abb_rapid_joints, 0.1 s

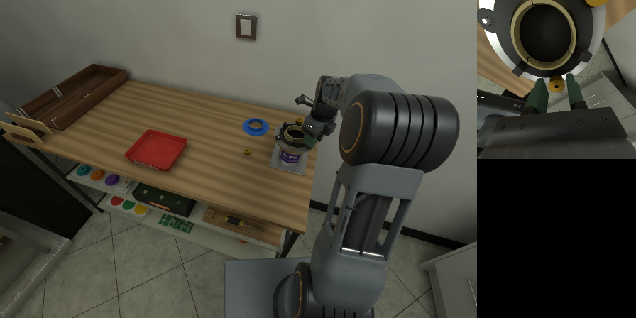R joints 13 22 97 0 60 130, 517 -106 159, 2 -1 -100, 60 -80 2, 34. Torso joints 477. Base. Head -2 50. Camera 17 164 661, 64 -2 -77, -4 -100 0
MoveAbsJ [12.9,22.2,96.6,-0.5,59.8,130.2], vmax, fine, tool0;
g_MoveTo 33.6;
Set_torso [477.4];
Set_base [0.0,0.0,0.0];
Set_head [-2.0,50.0];

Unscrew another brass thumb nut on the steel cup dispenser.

MoveAbsJ [12.8,22.4,96.3,-0.6,60.3,159.2], vmax, fine, tool0;
Set_base [0.2,0.0,0.0];
Set_head [-1.8,50.0];
